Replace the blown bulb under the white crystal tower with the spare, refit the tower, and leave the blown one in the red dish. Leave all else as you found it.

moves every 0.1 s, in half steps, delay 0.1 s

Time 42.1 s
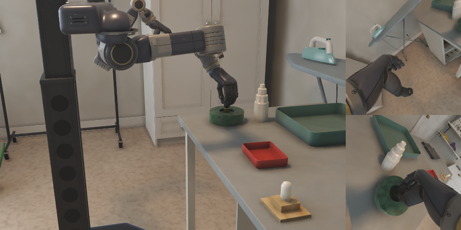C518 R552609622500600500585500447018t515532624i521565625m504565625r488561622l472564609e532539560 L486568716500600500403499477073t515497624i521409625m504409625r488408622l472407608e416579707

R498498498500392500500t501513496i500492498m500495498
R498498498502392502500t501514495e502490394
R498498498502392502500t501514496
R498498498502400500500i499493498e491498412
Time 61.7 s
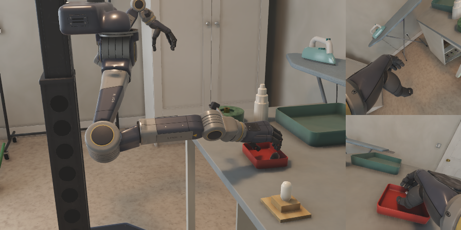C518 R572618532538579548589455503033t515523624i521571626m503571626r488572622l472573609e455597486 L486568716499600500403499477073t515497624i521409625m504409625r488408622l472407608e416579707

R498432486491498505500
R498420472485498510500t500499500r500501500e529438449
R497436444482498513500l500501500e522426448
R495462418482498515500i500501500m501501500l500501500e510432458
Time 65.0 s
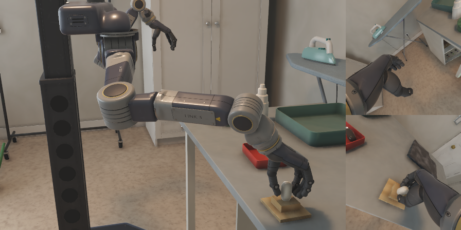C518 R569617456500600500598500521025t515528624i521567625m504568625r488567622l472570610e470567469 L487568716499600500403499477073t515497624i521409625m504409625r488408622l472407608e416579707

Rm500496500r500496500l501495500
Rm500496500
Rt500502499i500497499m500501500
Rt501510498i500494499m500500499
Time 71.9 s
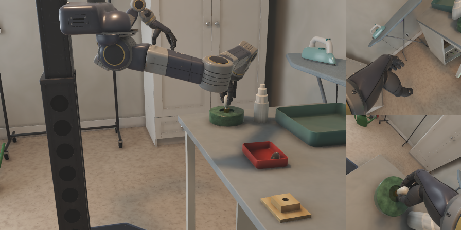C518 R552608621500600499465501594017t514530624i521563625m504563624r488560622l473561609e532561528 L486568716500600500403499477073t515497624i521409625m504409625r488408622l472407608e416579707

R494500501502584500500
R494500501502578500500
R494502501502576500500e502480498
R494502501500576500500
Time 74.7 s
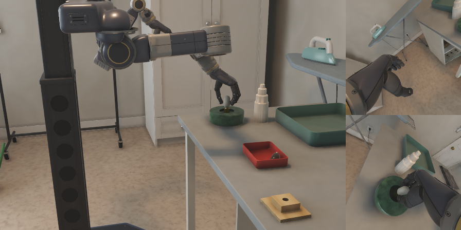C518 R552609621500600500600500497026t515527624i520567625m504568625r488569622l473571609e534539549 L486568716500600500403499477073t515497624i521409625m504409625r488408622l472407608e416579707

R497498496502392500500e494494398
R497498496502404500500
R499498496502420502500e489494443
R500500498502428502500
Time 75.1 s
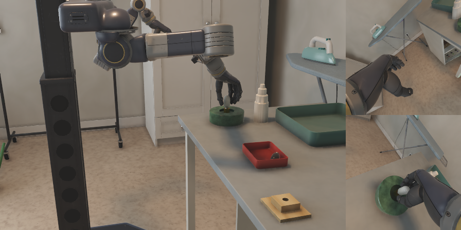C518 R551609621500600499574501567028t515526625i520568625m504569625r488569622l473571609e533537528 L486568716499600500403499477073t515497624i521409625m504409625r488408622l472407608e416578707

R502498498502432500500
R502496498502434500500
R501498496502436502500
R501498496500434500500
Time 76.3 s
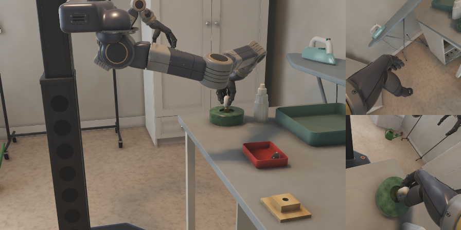C518 R552609620499600500432499574017t517531624i521563624m504565624r488563622l473566610e533561538 L487568716499600500403499477073t515497624i521409625m504409625r488408622l472407608e416579707

R496498503500544498500t499515496i500495499m500497499r500498500e498502460
R496498503500582498500m500496499l500498500
R496498503500596498500
R498498502500592498500e491482439
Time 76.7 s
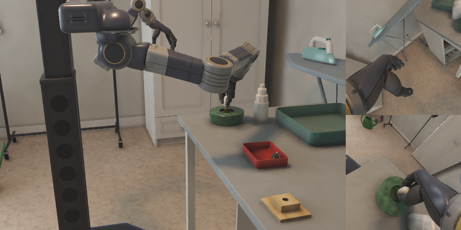C518 R552609620499600499460500591017t517532624i521563624m504565625r488562622l472564610e532562529 L486568716499600500403499477073t515497624i521409625m504409625r488408622l472407608e416579707

R499498504500586498500t500514495
R498500502502580498500i500494498
R500500502502576498500e501484492
R500500500500576500500
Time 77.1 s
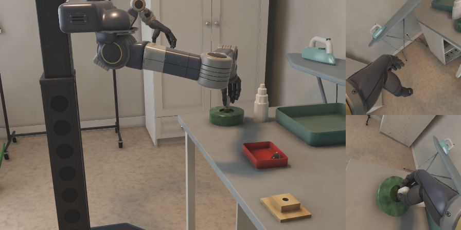C518 R551609621500600499531501595016t516533624i521563624m503565625r488561622l473563609e530557519 L486568716500600500403499477073t515497624i521409625m504409625r488408622l472407608e416579707

R500500500500578500500
R500500500500582498500e512490541
R502500500500590498500t500514496m501494499r500499500l500499500
R502498498500600500500e513502583
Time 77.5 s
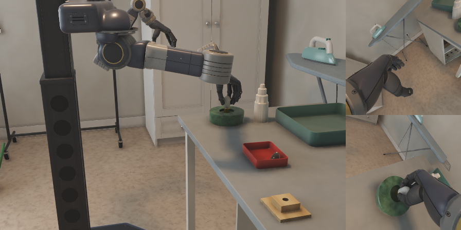C518 R551609621500600500580500561016t516533623i521563624m504566625r488561622l472563609e532555524 L486568716499600500403499477073t515497624i521409625m504409625r488408622l472407608e416579707

R502498498500608500500
R502500498498610500500e501510609
R501500496498610500500
R499500494498608500500e485506601
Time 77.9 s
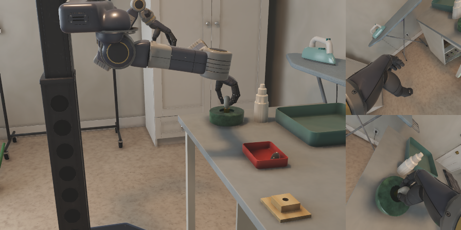C518 R552609622499600500599501484016t517533624i521563624m504566626r488560622l472562609e533557545 L486568716499600500403499477073t515497624i521409625m504409625r488408622l472407608e416579707

R499500492498608500500e484476594
R497500492498608500500t499513496m500494498e481454588
R495500493498580498500t499506498i499497499m500497499e483456563
R495498495500538500500t499500500i499500500m500501500e491472534
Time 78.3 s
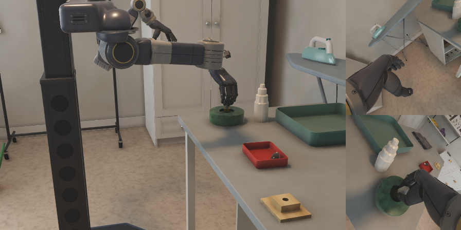C518 R553609622500600500558500418016t518533624i522564624m504565626r488560622l472562609e530553565 L487568716499600500403499477073t515497624i521409625m504409625r488408622l472407608e416579707

Rt499498500i500501500m500502500r500502500l500502500
Rt499497500i500502500m500503500r500504500l500504500
Rt499497500i500503500m500503500r500504500l500504500
R497500496500500500500i500502500m500502500
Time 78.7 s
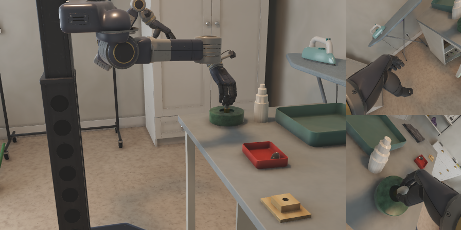C518 R552609621500600500549500413022t518530624i522566625m504568626r488563622l472565610e529549569 L486568716500600500403499477073t515497624i521409625m504409625r488408622l472407608e416579707

Rt499499500
R500500498t499498500r500502500l500502500
R500498500502470500500t498497500i500499500r500505500l500505500e508476485
R502498498502426500500e521460452
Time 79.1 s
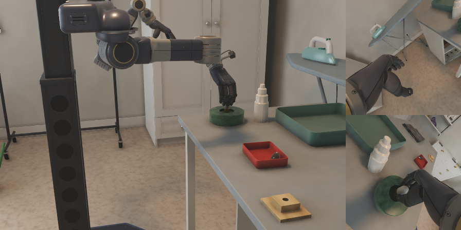C518 R552609621500600500552500414025t517528624i522568625m504569626r488565622l472567610e529549569 L486568716499600500403499477073t515497624i521409625m504409625r488408622l472407608e416579707

R499498496500400500500i499500500
R497498496500392502500t499499500m500499499
R496498499500392502500
R496498499500392500500m500499500e509484401
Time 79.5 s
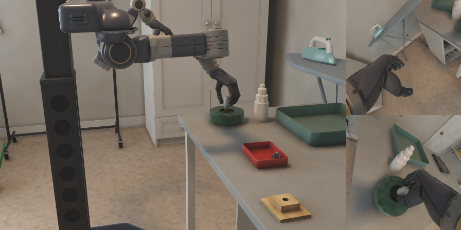C518 R553609621499600500596501473027t516526624i521568625m504569625r488569622l472571610e533543555 L486568716500600500403499477073t515497624i521409625m504409625r488408622l472407608e416579707

R495498497502392500500e502482394
R497498496502392500500
R499498496502402500500e490494410
R497500496502416502500
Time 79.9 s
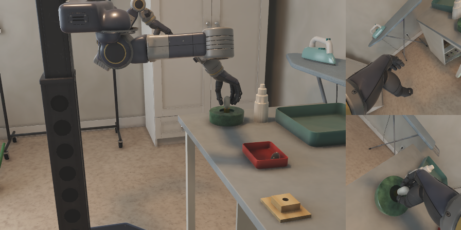C518 R552609621500600499586500551027t516526624i521568625m504568625r488569622l472571610e534540533 L486568716500600500403499477073t515497624i521409625m504409625r488408622l472407608e416579707

R500498498502426502500
R500498498502430502500
R502498498502432500500
R502496498502434500500
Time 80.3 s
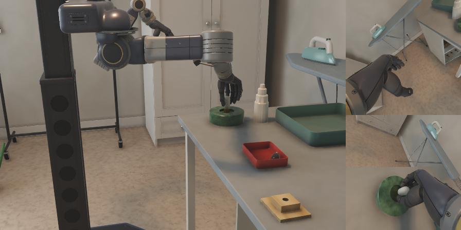C518 R551609621500600499545501590027t516526624i521568625m504568625r488569622l472571610e532540522 L486568716500600500403499477073t515497624i521409625m504409625r488408622l472407608e416579707

R502498498500432500500
R500498498502426500500e498584516
R498498498502420500500i500501501m500499500r500498500l500499500e498594537
R499500494500412500500t500501500r500497500l500497500
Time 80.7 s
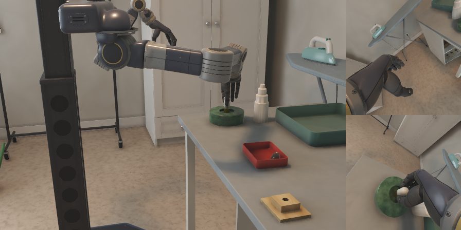C518 R552608621500600500493500600027t516526624i521568625m504568625r488569622l472571610e531553521 L486568716500600500403499477073t515497624i521409625m504409625r488408622l472407608e416579707

R499502494500400500500t500507498i500497499m500498499r500495500l500494500
R500500498500416500500t499504500i500494500m500495500r500494500
R498498500500450498500m500495500l500495500
R498496498500482498500t499497501
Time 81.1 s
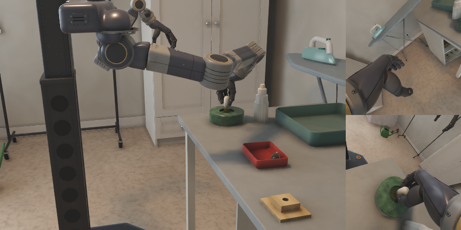C518 R552609621499600500435499576022t516528624i521565625m504565625r488563622l472566610e533561536 L487568716499600500403499477073t515497624i521409625m504409625r488408622l472407608e416579707

R500498498500506498500t500502500i500500499m500501500r500497499l500496500
R500500498500542498500t500509498i500497499m500499499e498500460
R500502498498580498500t501513497i500496499
R498500498500594500500t501511497i500496499m500498499
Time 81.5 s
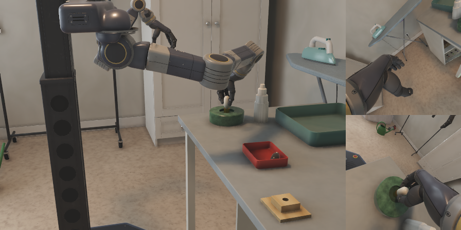C518 R552609621500600500443500582021t515527624i521563625m504563625r488560621l472562610e532560534 L486568716499600500403499477073t515497624i521409625m504409625r488408622l472407608e416579707

R496498499502588500500t501511497i500494498m500497499e490486437
R496500501502582500500t501513496i500492497
R496500501500578500500m500496498
R498498500500576500500t502515495i499491497m500494498r500498500l500499500e501476492
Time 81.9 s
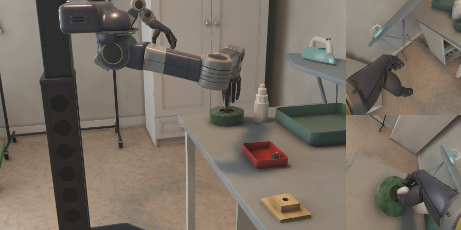C518 R552609621500600500514500599018t515530624i521563625m504563625r488560621l472561610e531558520 L486568716499600500403499477073t515497624i521409625m504409625r488408622l472407608e416579707

R498500500500576500500t502515496l500498500
R498500498500578500500t503515496
R498498498498580500500
R498500500498584500500e513500559
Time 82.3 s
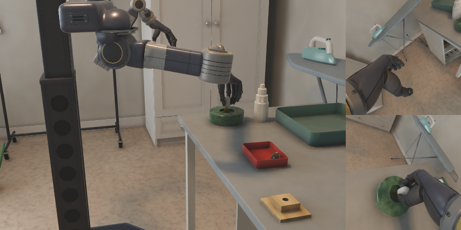C518 R552609621499600500566500575017t515531624i520563625m503563625r488558621l472560610e531554521 L486568716499600500403499477073t515497624i521409625m504409625r488408622l472407608e416579707

R500500500498596498500
R500498500498606498500e512502601
R500498500498610498500
R500498498498610500500e495514610
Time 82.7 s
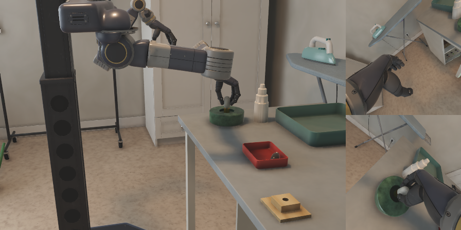C518 R552609621500600501599500511017t516531624i520563625m503563625r488558621l472559610e534554536 L486568716499600500403499477073t515497624i521409625m504409625r488408622l472407608e416579707

R500498498498610500500
R499500496498608500500e482500604
R497500496498608500500e481468598
R497498496498594500500t500508498i500494499m501496499e482454578
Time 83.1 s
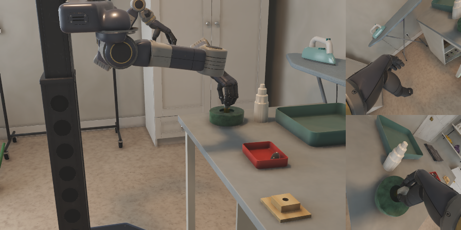C518 R553609621500600501576501435017t516531624i520563625m503563625r488558621l472559610e531557558 L486568716499600500403499477073t515497624i521409625m504409625r488408622l472407608e416579707

R498498498498552500500t500501500i500499500m500499500
R498498498498518500500t499499500i500501500m500501500r500501500l500501500e493486519
Rt500497500i500502500m500502500r500503500l500503500
Rt500497500i500503500m500504500r500504500l500504500
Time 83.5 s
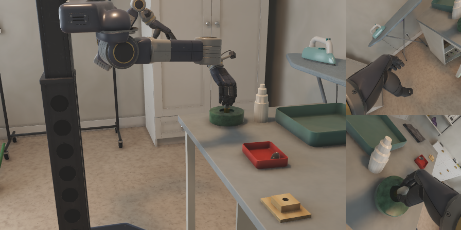C518 R553609621500600500549500413020t516529624i521565625m503564626r488558621l472560610e529550569 L487568716499600500403499477073t515497624i521409625m504409625r488408622l472407608e416579707

hold
Rr500502500l500502500
R498496498502482500500t500499500r500502500l500502500e506484487
R497496496502440500500r500506500l500508500e517462463
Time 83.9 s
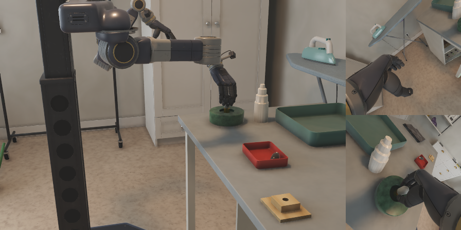C518 R553609621500600500550500413025t516527624i521567625m504568626r488562621l472563610e529550569 L486568716499600500403499477073t515497624i521409625m504409625r488408622l472407608e416579707

R497496496500406500500r500506500
R497498496500394500500t499499500e520468422
R497500496500392500500
R497498496500392500500
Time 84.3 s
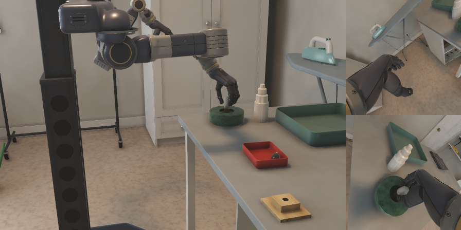C518 R552609621500600500594500467026t515526624i521568625m503568626r488568621l472571610e533542556 L486568716500600500403500477073t515497624i521409625m504409625r488408622l472407608e416579707

R496498499502392502500i500501500
R496498499502392502500e498496393
R497498496502398500500e492492406
R499498496502412500500r500501500
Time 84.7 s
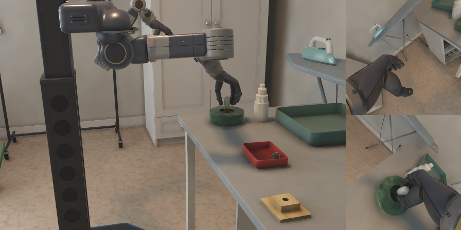C518 R552609621499600499588501547027t515526624i521568625m503568626r488568621l472571610e534540534 L486568716499600500403499477073t515497624i521409625m504409625r488408622l472407608e416579707

R499500496502424500500
R500498498502430502500
R500498498502432502500
R502498498502434500500
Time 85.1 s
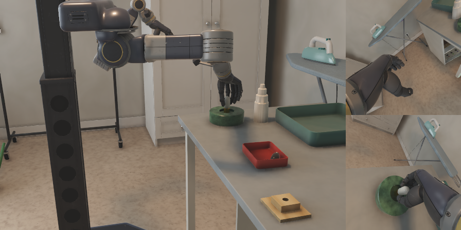C518 R551609621499600499548501588027t515526624i521569625m503568626r488569621l472571610e532540522 L486568716499600500403499477073t515497624i521409625m504409625r488408622l472407608e416579706

R502496498502434500500
R500498498502428500500e497580507
R500498498502420500500e496598529
R499500496500414500500t500501500i500499500m501499500r500497500l500497500
